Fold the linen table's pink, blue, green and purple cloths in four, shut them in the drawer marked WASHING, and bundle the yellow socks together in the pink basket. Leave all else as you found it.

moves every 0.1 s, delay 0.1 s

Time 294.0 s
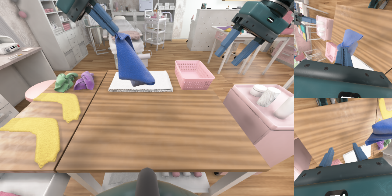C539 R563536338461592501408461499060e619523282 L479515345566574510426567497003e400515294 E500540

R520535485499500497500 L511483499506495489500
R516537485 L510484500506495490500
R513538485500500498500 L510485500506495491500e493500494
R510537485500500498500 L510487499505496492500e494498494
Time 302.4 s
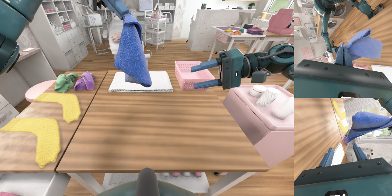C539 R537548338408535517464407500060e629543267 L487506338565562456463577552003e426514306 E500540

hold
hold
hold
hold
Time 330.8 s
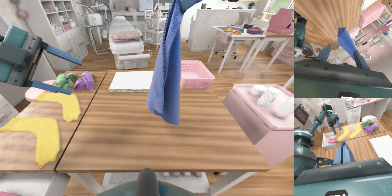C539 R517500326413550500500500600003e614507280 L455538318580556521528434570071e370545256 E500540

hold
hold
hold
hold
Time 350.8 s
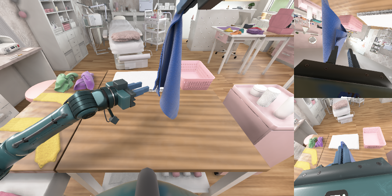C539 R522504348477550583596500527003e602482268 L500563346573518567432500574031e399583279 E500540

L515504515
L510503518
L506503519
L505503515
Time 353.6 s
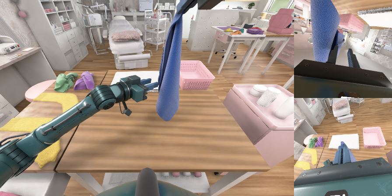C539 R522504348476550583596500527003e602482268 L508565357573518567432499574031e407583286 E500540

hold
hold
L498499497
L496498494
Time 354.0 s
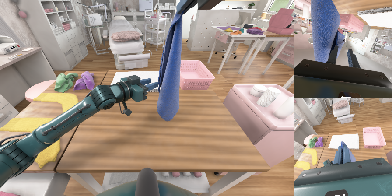C539 R522504348476550583596500527003e602482268 L508565356573518567432499574031e406583285 E500540

L493498490
L492497488
L491497487500501499500
L491498487
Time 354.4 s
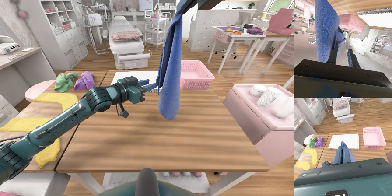C539 R522504348476550583596500527003e602483268 L505564352573518567432499574031e402583282 E500540

L493498489
L496498493
L498499497
hold
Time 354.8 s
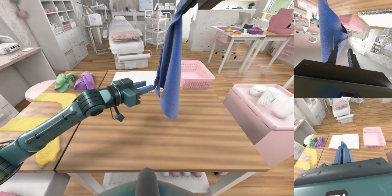C539 R522504348476550583596500527003e602483268 L502563348573517566433500574031e400583280 E500540

hold
hold
hold
hold
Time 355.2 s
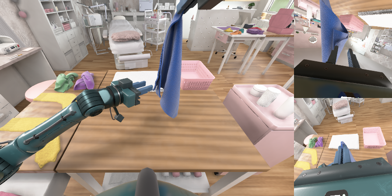C539 R522504348476550583596500527003e602482268 L502563348573517566433500574031e400583280 E500540

hold
hold
hold
hold
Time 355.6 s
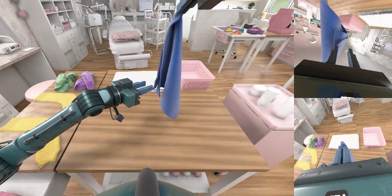C539 R522504348476550583596500527003e602482268 L502563348573517566433500574031e400583280 E500540

hold
hold
hold
hold
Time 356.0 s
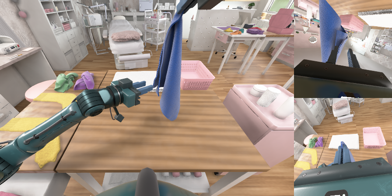C539 R522504348476550583596500527003e602482268 L502563348573517566433500574031e400583280 E500540

hold
hold
hold
hold
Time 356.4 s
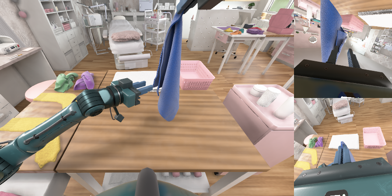C539 R522504348476550583596500527003e602482268 L502563348573517566433500574031e400583280 E500540

hold
hold
hold
hold
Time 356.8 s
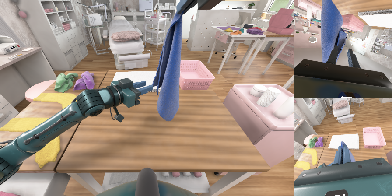C539 R522504348476550583596500527003e602482268 L502563348573517566433500574031e400583280 E500540

hold
hold
hold
hold
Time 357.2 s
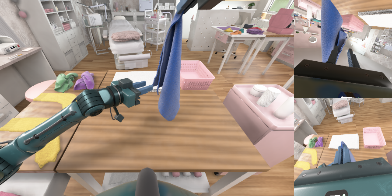C539 R522504348476550583596500527003e602482268 L502563348573517566433500574031e400583280 E500540

hold
hold
hold
hold
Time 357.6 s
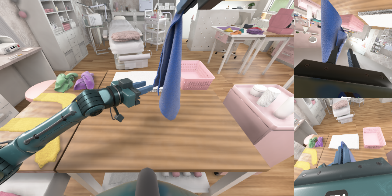C539 R522504348476550583596500527003e602482268 L502563348573517566433500574031e400583280 E500540

hold
hold
hold
hold
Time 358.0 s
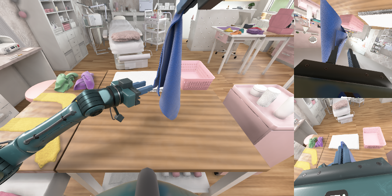C539 R522504348476550583596500527003e602482268 L502563348573517566433500574031e400583280 E500540

hold
hold
hold
hold
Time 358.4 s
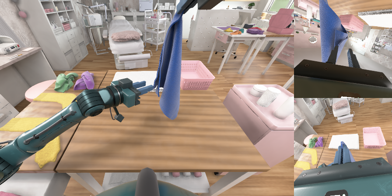C539 R522504348476550583596500527003e602482268 L502563348573517566433500574031e400583280 E500540

hold
hold
hold
hold
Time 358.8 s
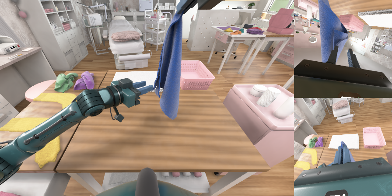C539 R522504348476550583596500527003e602482268 L502563348573517566433500574031e400583280 E500540

hold
hold
hold
hold
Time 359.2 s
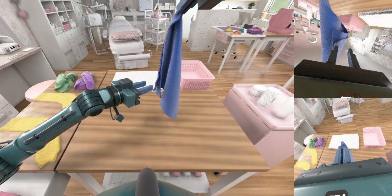C539 R522504348476550583596500527003e602482268 L502563348573517566433500574031e400583280 E500540

hold
hold
hold
hold
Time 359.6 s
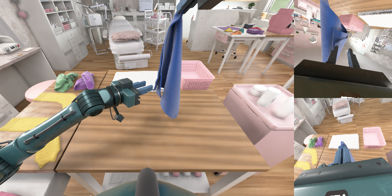C539 R522504348476550583596500527003e602482268 L502563348573517566433500574031e400583280 E500540

hold
hold
hold
hold
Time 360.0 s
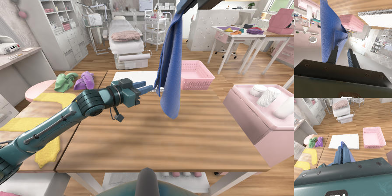C539 R522504348476550583596500527003e602482268 L502563348573517566433500574031e400583280 E500540

hold
hold
hold
hold
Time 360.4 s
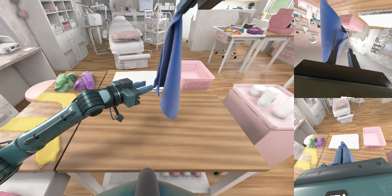C539 R522504348476550583596500527003e602482268 L502563348573517566433500574031e400583280 E500540

hold
hold
hold
hold
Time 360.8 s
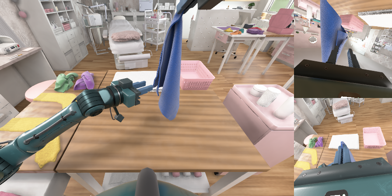C539 R522504348476550583596500527003e602482268 L502563348573517566433500574031e400583280 E500540

hold
hold
hold
hold
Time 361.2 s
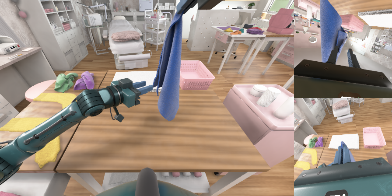C539 R522504348476550583596500527003e602482268 L502563348573517566433500574031e400583280 E500540

hold
hold
hold
hold
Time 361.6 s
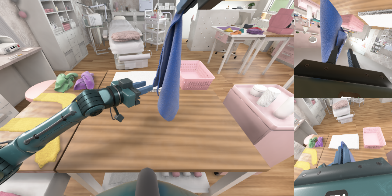C539 R522504348476550583596500527003e602482268 L502563348573517566433500574031e400583280 E500540

hold
hold
hold
hold
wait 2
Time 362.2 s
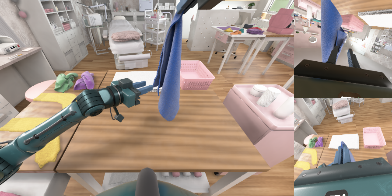C539 R522504348476550583596500527003e602482268 L502563348573517566433500574031e400583280 E500540

hold
hold
hold
hold
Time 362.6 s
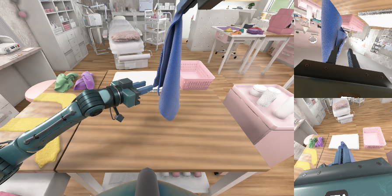C539 R522504348476550583596500527003e602482268 L502563348573517566433500574031e400583280 E500540

hold
hold
hold
hold
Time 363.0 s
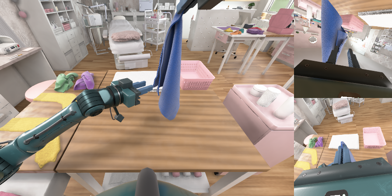C539 R522504348476550583596500527003e602482268 L502563348573517566433500574031e400583280 E500540

hold
hold
hold
hold
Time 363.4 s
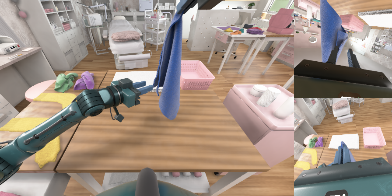C539 R522504348476550583596500527003e602482268 L502563348573517566433500574031e400583280 E500540

hold
hold
hold
hold
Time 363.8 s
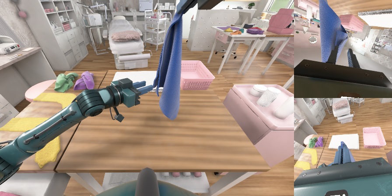C539 R522504348476550583596500527003e602482268 L502563348573517566433500574031e400583280 E500540

hold
hold
hold
hold
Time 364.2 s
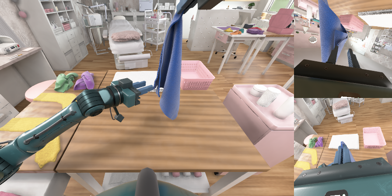C539 R522504348476550583596500527003e602482268 L502563348573517566433500574031e400583280 E500540

hold
hold
hold
hold
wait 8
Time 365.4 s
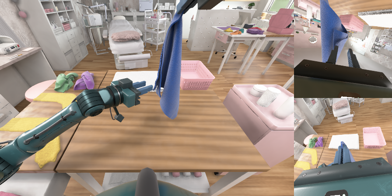C539 R522504348476550583596500527003e602482268 L502563348573517566433500574031e400583280 E500540

hold
hold
hold
hold
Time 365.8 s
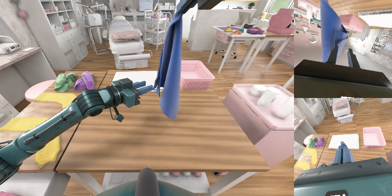C539 R522504348476550583596500527003e602482268 L502563348573517566433500574031e400583280 E500540

hold
hold
hold
hold
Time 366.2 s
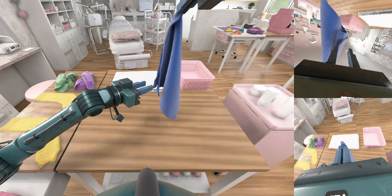C539 R522504348476550583596500527003e602482268 L502563348573517566433500574031e400583280 E500540

hold
hold
hold
hold
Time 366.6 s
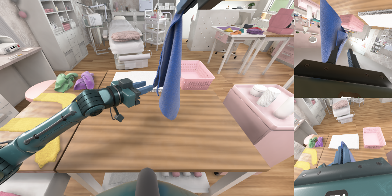C539 R522504348476550583596500527003e602482268 L502563348573517566433500574031e400583280 E500540

hold
hold
hold
hold
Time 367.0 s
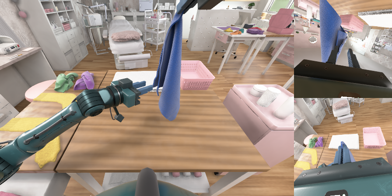C539 R522504348476550583596500527003e602482268 L502563348573517566433500574031e400583280 E500540

hold
hold
hold
hold
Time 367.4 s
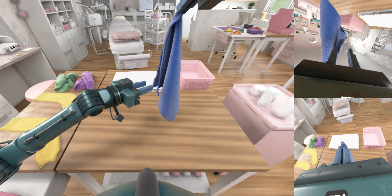C539 R522504348476550583596500527003e602482268 L502563348573517566433500574031e400583280 E500540

hold
hold
hold
hold
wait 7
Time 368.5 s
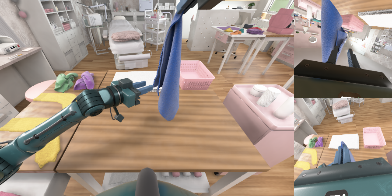C539 R522504348476550583596500527003e602482268 L502563348573517566433500574031e400583280 E500540

hold
hold
hold
hold
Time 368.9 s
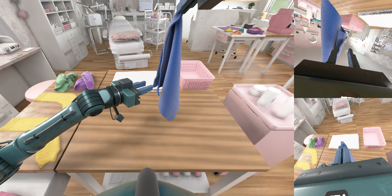C539 R522504348476550583596500527003e602482268 L502563348573517566433500574031e400583280 E500540

hold
hold
hold
hold
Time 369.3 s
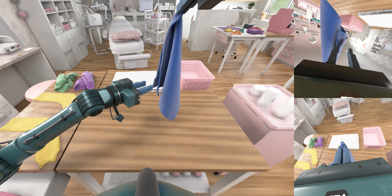C539 R522504348476550583596500527003e602482268 L502563348573517566433500574031e400583280 E500540

hold
hold
hold
hold
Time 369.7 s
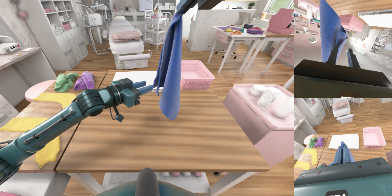C539 R522504348476550583596500527003e602482268 L502563348573517566433500574031e400583280 E500540

hold
hold
hold
hold
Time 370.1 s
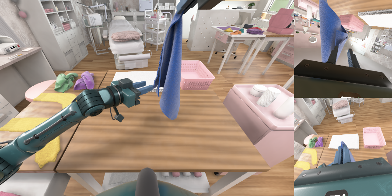C539 R522504348476550583596500527003e602482268 L502563348573517566433500574031e400583280 E500540

hold
hold
hold
hold
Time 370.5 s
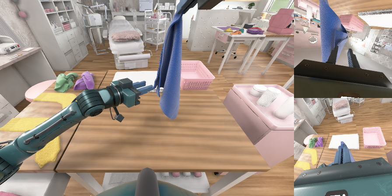C539 R522504348476550583596500527003e602482268 L502563348573517566433500574031e400583280 E500540

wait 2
L500500497500499500510
L501501494
L503502492
L504502492
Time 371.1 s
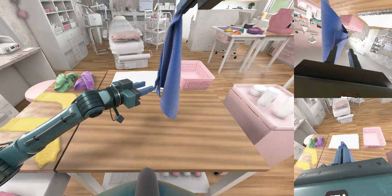C539 R522504348476550583596500527003e602482268 L502564347573517567432500574041e401584279 E500540

L507502497
L509502502
L510502506
L508502509
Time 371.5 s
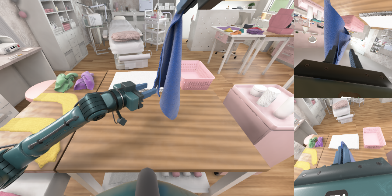C539 R522504348476550583596500527003e602482268 L506565346573517567432500574041e404586280 E500540

L505501510
L501501511
L500501511
L501501510
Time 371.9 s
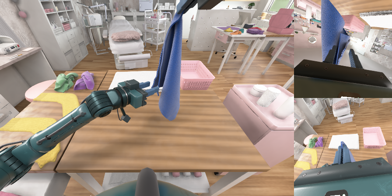C539 R522504348476550583596500527003e602482268 L507565350573517567432500574041e406585283 E500540

L503501507
L503501504
L502501502
hold
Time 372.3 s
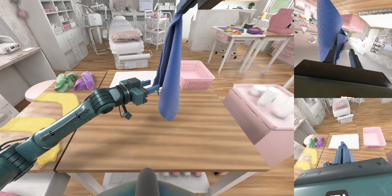C539 R522504348476550583596500527003e602482268 L508566353573517567432500574041e407585284 E500540

hold
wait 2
L499500499499500500460
L498499498
L497499498
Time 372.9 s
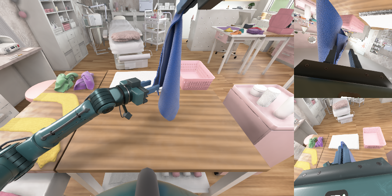C539 R522504348476550583596500527003e602482268 L508566353573518566432501574029e406585284 E500540

L497499498
hold
hold
hold
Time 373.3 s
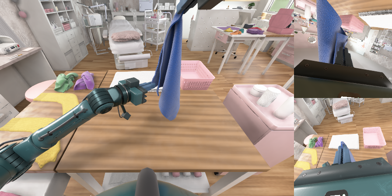C539 R522504348476550583596500527003e602483268 L507565352573518566432501574003e406585283 E500540

hold
hold
hold
hold
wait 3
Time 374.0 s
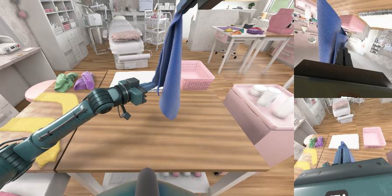C539 R522504348476550583596500527003e602482268 L507565352573518566432501574003e406585283 E500540

hold
hold
hold
hold
